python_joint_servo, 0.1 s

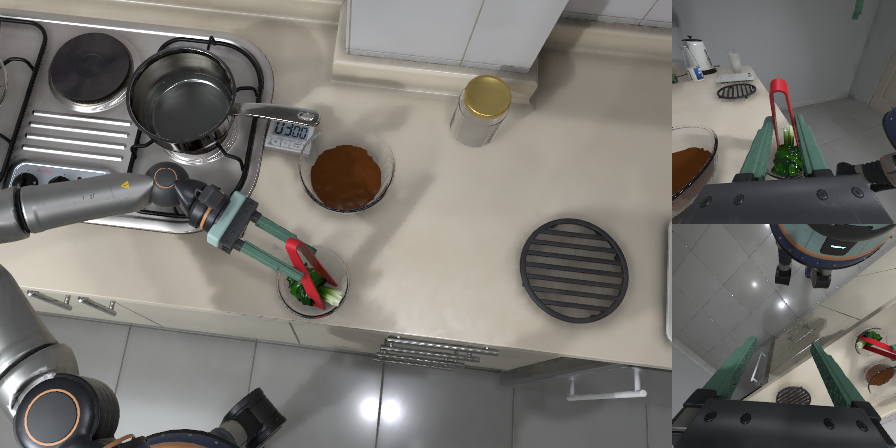R joints 148 29 -106 95 -39 101 -116, 330 -116 285, 0 0 -100, 0 100 0, 80. L joints 88 95 -100 117 -11 43 -87, 400 237 120, 40 -90 -20, -90 -42 9, 30. Torso joints 297. Camera 305 39 976, 19 24 -95, 79 -62 0
right.servo_j([2.581, 0.510, -1.843, 1.661, -0.688, 1.760, -2.029])
right.gripper.move(0.080)
left.servo_j([1.540, 1.666, -1.738, 2.038, -0.195, 0.759, -1.524])
left.gripper.move(0.030)
torso.move(0.297)

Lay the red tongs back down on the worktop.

left.servo_j([1.552, 1.668, -1.702, 2.050, -0.223, 0.759, -1.458])
left.gripper.move(0.029)
